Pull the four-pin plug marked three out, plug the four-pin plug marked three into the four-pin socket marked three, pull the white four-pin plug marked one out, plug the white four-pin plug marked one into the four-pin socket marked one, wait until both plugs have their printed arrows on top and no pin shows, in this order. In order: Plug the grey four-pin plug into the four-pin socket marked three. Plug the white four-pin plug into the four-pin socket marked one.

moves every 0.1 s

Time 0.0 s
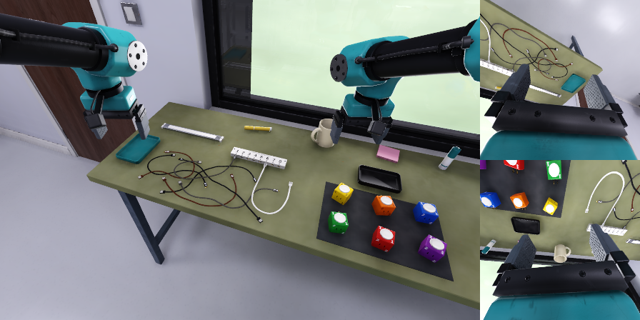C543 R571597374500600500400500502094 L430591370500600500400500503094

hold
L502502502
L505505505500501500492
L512511510500502500500
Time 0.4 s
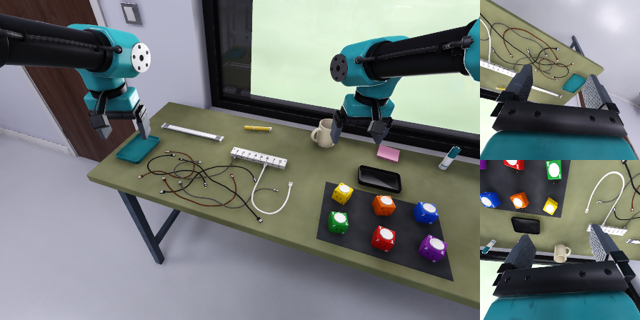C543 R571597374500600500400500502094 L431592371500600500400500504086

L518516515501503500492
L524521521501503500500
L529526525501504500492
L531529528501505500500
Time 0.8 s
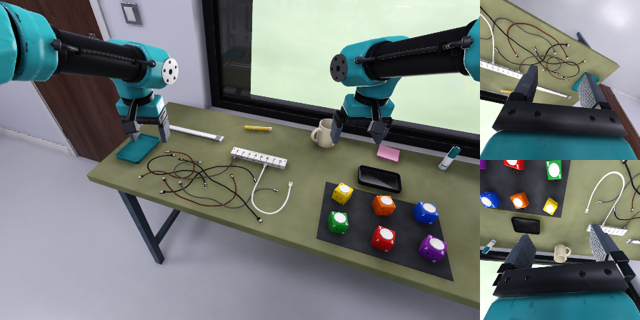C543 R571597374500600500400500502094 L443602381500600501400500510070

L531528528501505500492
L532529528501505499500
L532529527501505499492
L532529528501505500500
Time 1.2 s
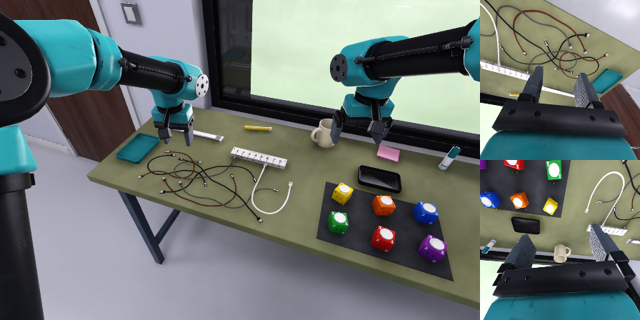C543 R571597374500600500400500502094 L457615393500600501402500518054

L532528528502504500492
L533529528501504500500
L532529527501505500492
L531529527501505499500
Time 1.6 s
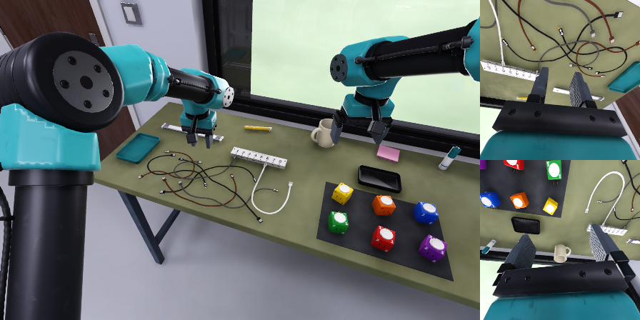C543 R571597374500600500400500502094 L471628405500600503403500524038

L532528528502505499492
L531528528502505500500
L530529527501505500495
L528531525501504500500
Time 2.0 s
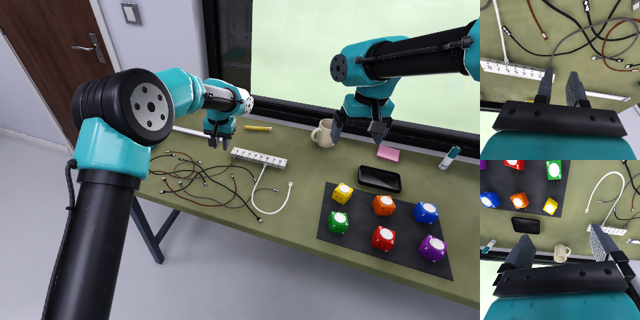C543 R571597374500600500400500502094 L485641417501600504405500532025

L524533523501503499500
L518533519501502499500
L512532516
L507525511501501500500
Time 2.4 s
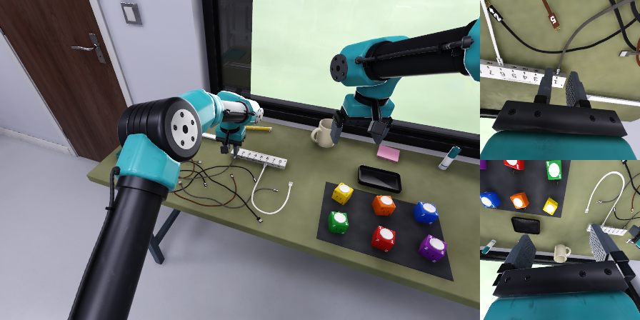C543 R571597374500600500400500502094 L492655425502600504406500534025

L503518506
L501509503
L500504502
L500501500
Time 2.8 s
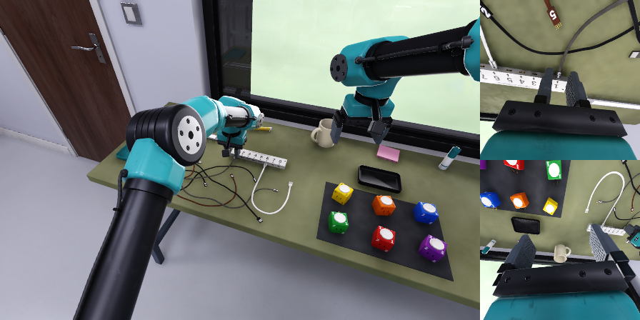C543 R571597374500600500400500502094 L492659427502600505406500535025

hold
hold
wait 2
L500505502
L501510504499501500500
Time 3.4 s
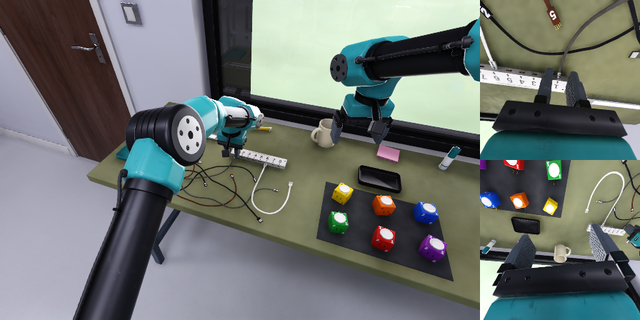C543 R571597374500600500400500502094 L492659427502600505406500535025

L501515505
L501516504500501500500
L501515502
L501510501
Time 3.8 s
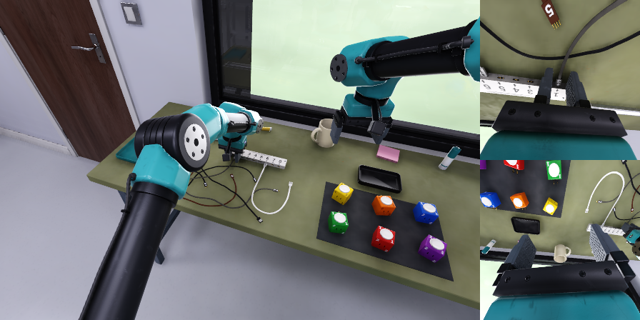C543 R571597374500600500400500502094 L493665428502600504407500536025

L500505501
hold
L500500500
L500500500500500500474
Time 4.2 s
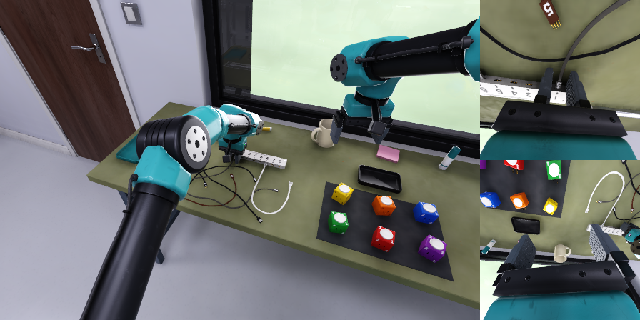C543 R571597374500600500400500502094 L493667429502600504407500536025

L500500500
hold
hold
hold
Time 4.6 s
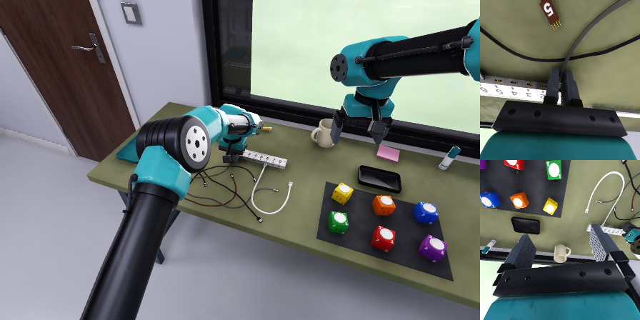C543 R571597374500600500400500502094 L493667429502600504407500536009

hold
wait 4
L499500497
L498499494
L497498491
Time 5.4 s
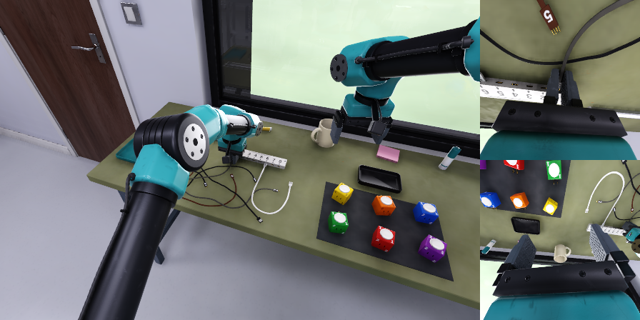C543 R571597374500600500400500502094 L492667427502600504407500536009

L499495490
L509491490
L520490490
L525497491
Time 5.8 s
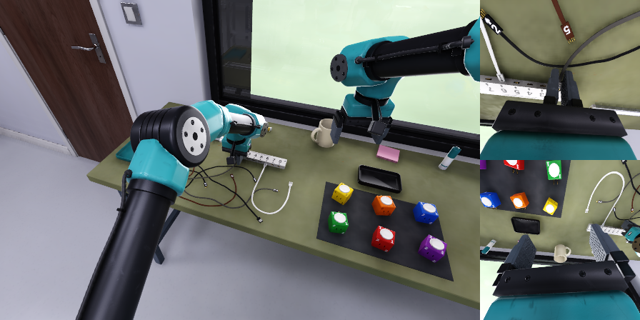C543 R571597374500600500400500502094 L498664422502600504407500536009

L523506492
L516509497
L508508503
hold
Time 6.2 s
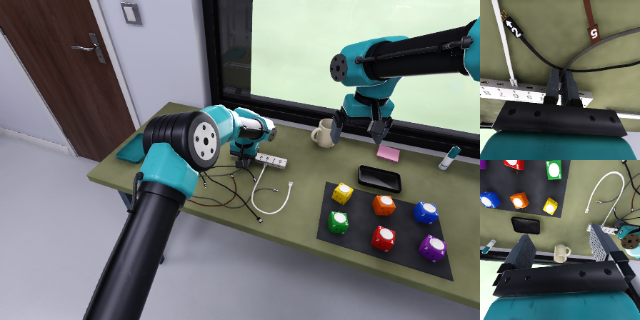C543 R571597374500600500400500502094 L504667422502600504407500536009

hold
hold
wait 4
L500500501
hold
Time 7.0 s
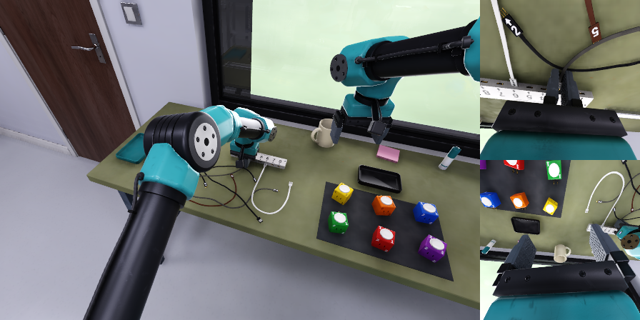C543 R571597374500600500400500502094 L504667422502600504407500536009

L501501502
L501500502
L501500502
L501500503
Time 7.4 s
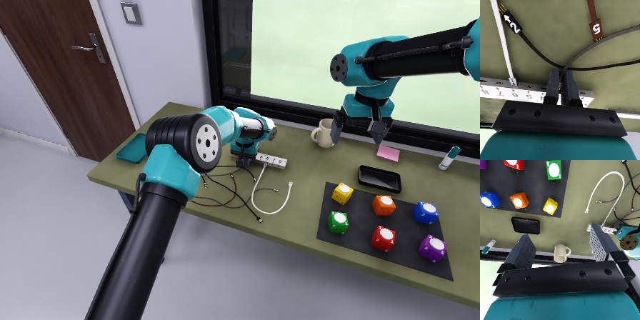C543 R571597374500600500400500502094 L504667423502600504407500536009

L501500504
L502500504
L502500505
hold
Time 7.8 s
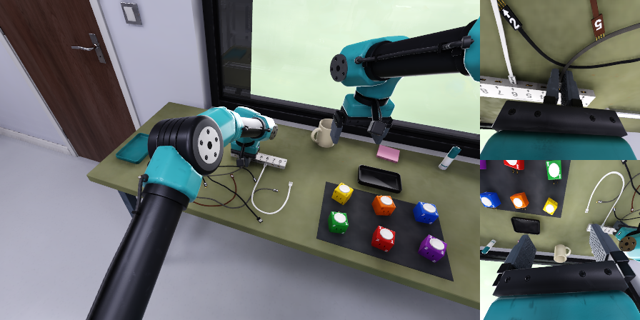C543 R571597374500600500400500502094 L504667424502600504407500536009

L501500504
L501500503
hold
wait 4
L500500501501500500513
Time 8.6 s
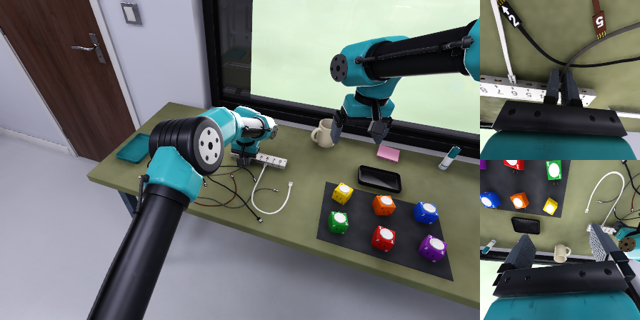C543 R571597374500600500400500502094 L504667424502600504407500536009

hold
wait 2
L500500500
hold
hold
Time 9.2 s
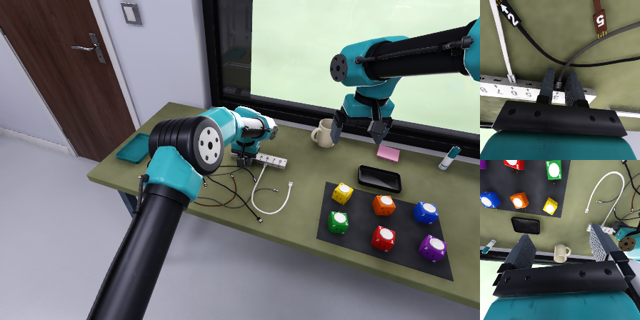C543 R571597374500600500400500502094 L505667424502600504407500536022

L500494499
L501488498
L506481496
L513479493
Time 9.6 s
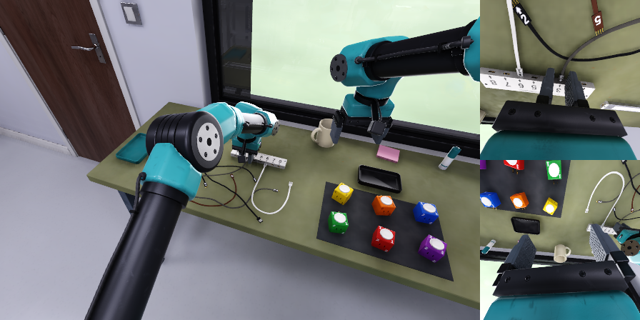C543 R571597374500600500400500502094 L506661423502600505407500536022

L524486489
L532497487500500500503
L533505488
L526510491
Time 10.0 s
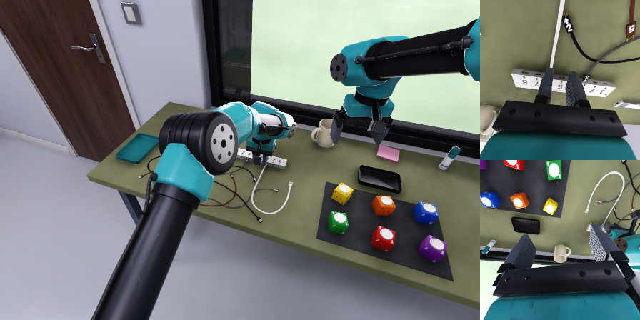C543 R571597374500600500400500502094 L518660418502600505407500536025

L515514495
L506515499
L501513501
L501511501
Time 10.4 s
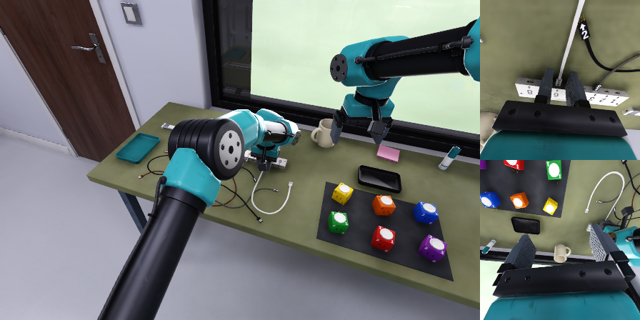C543 R571597374500600500400500502094 L522666417502600505407500536025

L500507500
L500502500
hold
L500500500500500500475
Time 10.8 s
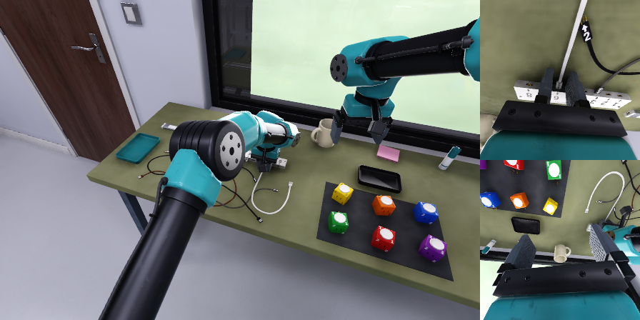C543 R571597374500600500400500502094 L522668417502600505407500536023

hold
hold
hold
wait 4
L499500497
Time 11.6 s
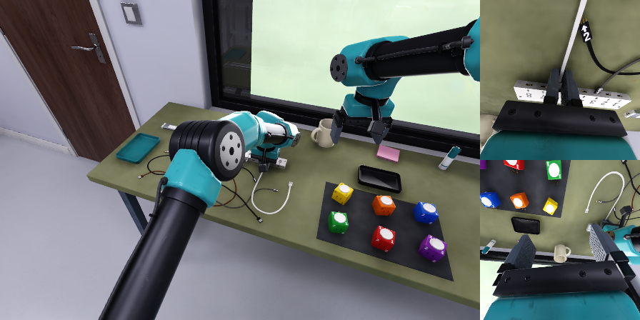C543 R571597374500600500400500502094 L522668417502600505407500536009

L498499494
L495496492
L492492493
L484486500
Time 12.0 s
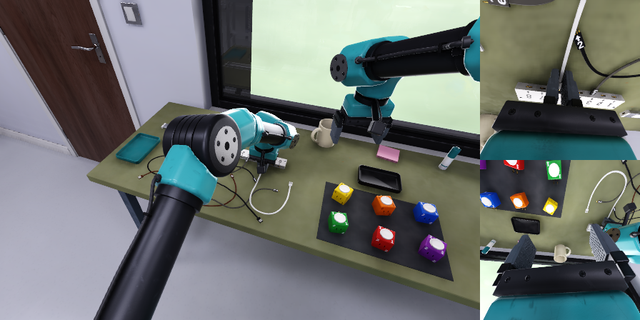C543 R571597374500600500400500502094 L520666415502600505407500536009

L477483506
L469488511
L463496514
L460501515
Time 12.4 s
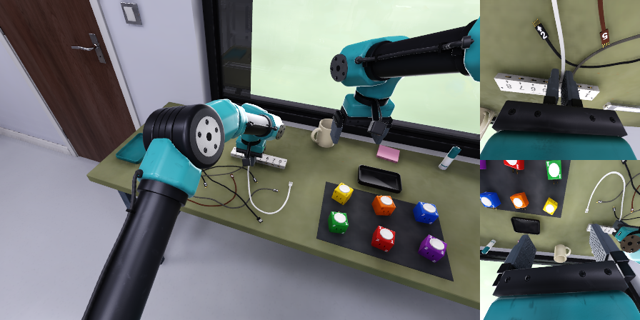C543 R571597374500600500400500502094 L507661419502600505407500536009

L462502515
L469509512
L478515509
L489515508
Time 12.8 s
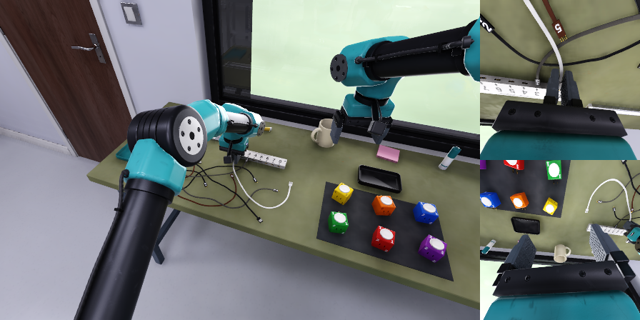C543 R571597374500600500400500502094 L493665424502600504407500536009

L496510508
L500505505
L500502501
hold
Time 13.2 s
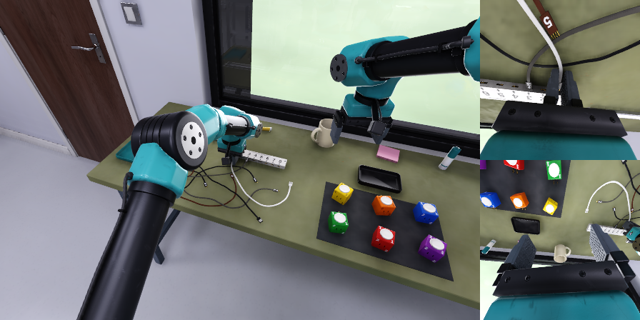C543 R571597374500600500400500502094 L492668426502600505407500536009

hold
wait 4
L501500501
L501500502
L501500502
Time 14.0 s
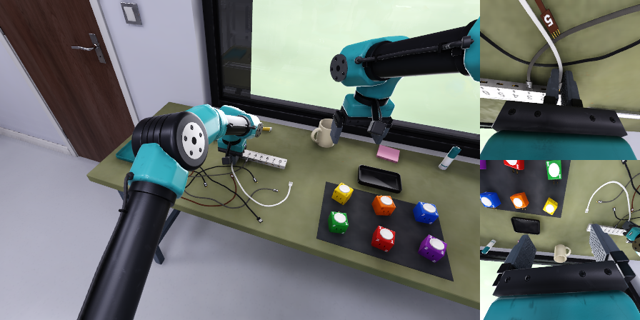C543 R571597374500600500400500502094 L492667427502600505407500536009

L501500503
L501500503
L501500503
L502500504
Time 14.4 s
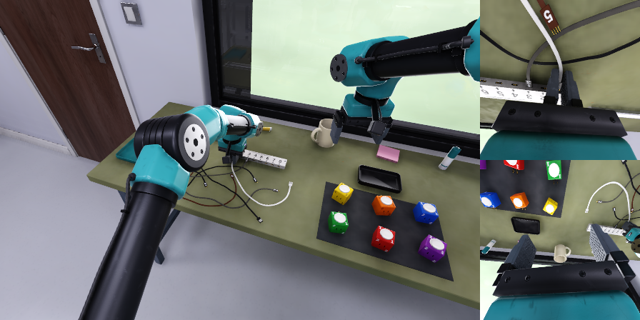C543 R571597374500600500400500502094 L493668427502600504407500536009

L502500505
L502500505
hold
hold
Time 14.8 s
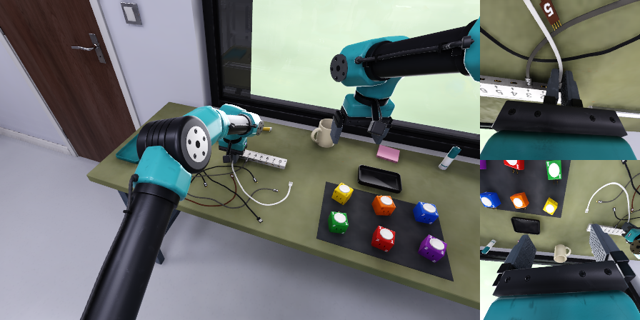C543 R571597374500600500400500502094 L493668429502600504407500536009

hold
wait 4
L501500501500500500513
hold
hold
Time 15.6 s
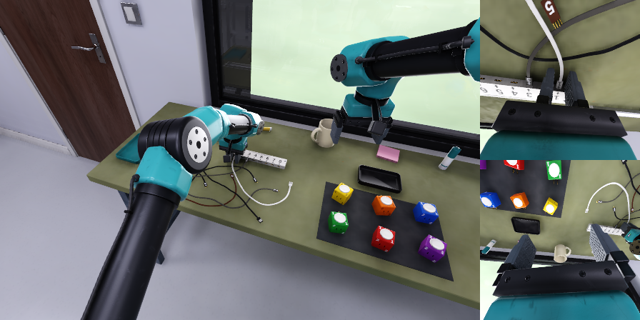C543 R571597374500600500400500502094 L493667429501600504407500536021

hold
R500500500
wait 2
L500495499
L500489499
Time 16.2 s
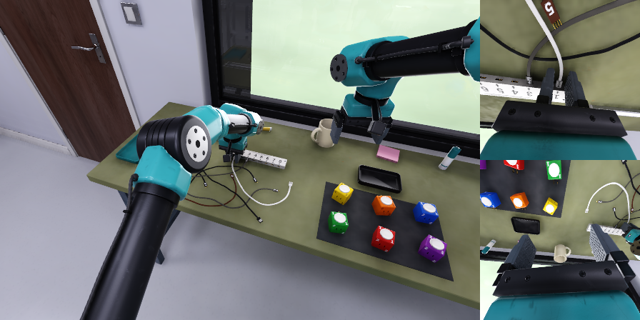C543 R571597374500600500400500502094 L493666429502600504407500536022

L499481498
L499474497500500500509
L498466493
L496462489500500500522
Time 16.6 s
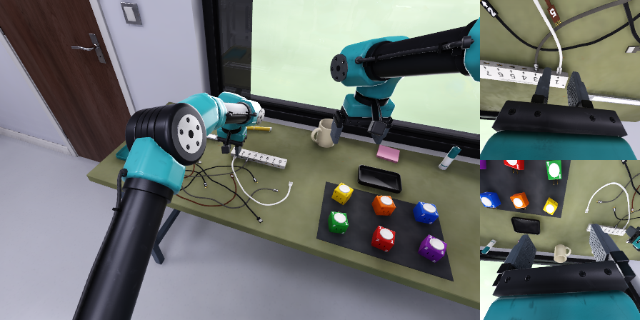C543 R571597374500600500400500502094 L492653426502600505407500536035

L493460485
L493460483500500500517
L494465484
L495473487499500500505
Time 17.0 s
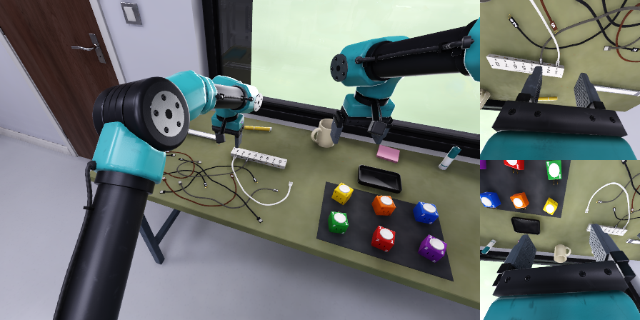C543 R571597374500600500400500502094 L490637419502600505407500536060

L496480490
L498488494
L499495497
L500499499
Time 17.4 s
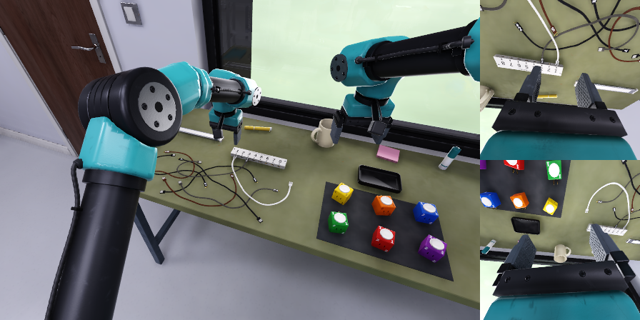C543 R571597374500600500400500502094 L489633417502600504407500536060

hold
hold
hold
hold
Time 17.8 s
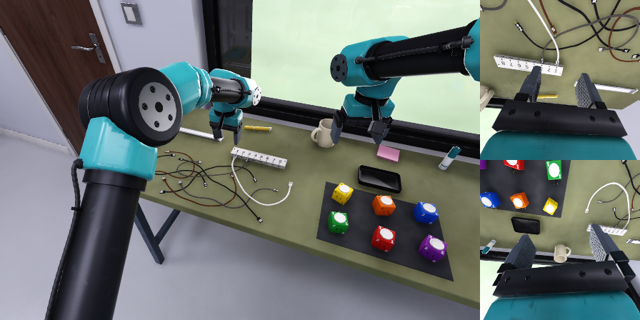C543 R571597374500600500400500502094 L489632417502600504407500536060

hold
hold
hold
hold
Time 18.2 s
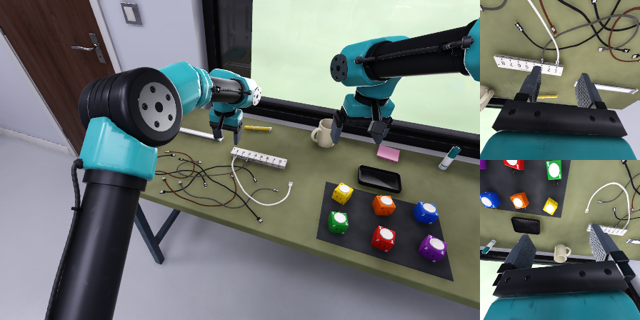C543 R571597374500600500400500502094 L489633417502600504407500536060

hold
hold
hold
hold
